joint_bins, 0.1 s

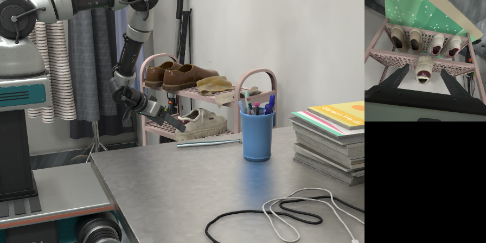R joints 0 76 25 116 2 -60 -31, 528 243 659, 72 32 -61, -40 92 1, 107. Torso joints 160. Camera -31 -1560 1212, 30 91 -28, 95 -32 -3

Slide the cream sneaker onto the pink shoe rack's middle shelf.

done
